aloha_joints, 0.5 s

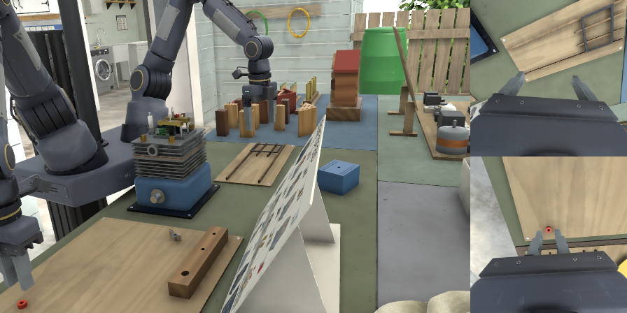R joints 30 26 -22 106 -6 35 36, 315 -502 52, 0 0 -100, 99 15 0, 25. L joints -11 25 -15 104 -18 52 -8, 446 242 154, 0 0 -100, 29 96 0, 98. Torso joints 524. Base. Camera 926 -806 462, -45 82 -34, 88 47 -5
[-0.197, 0.430, -0.255, 1.816, -0.309, 0.914, -0.144, 0.89, 0.531, 0.445, -0.388, 1.844, -0.101, 0.616, 0.633, 0.23, 0.524, 0.000, 0.000, 0.000]

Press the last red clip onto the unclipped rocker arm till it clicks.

[-0.197, 0.430, -0.255, 1.816, -0.309, 0.914, -0.144, 0.89, 0.567, 0.515, -0.372, 1.841, -0.078, 0.545, 0.611, 0.23, 0.524, 0.000, 0.000, 0.000]
